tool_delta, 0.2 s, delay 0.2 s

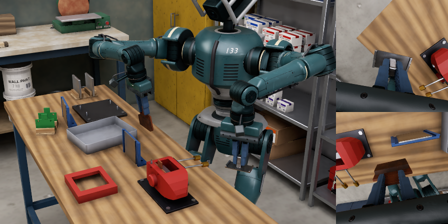R -89 634 1529, 15 98 8, -52 1 86, 25. L 206 653 1189, 0 100 0, -90 0 44, 13. Base. Camera 865, 0 39 92, 100 0 0

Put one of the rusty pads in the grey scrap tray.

R497616500499489497476 L500500500500500500487 B500500500
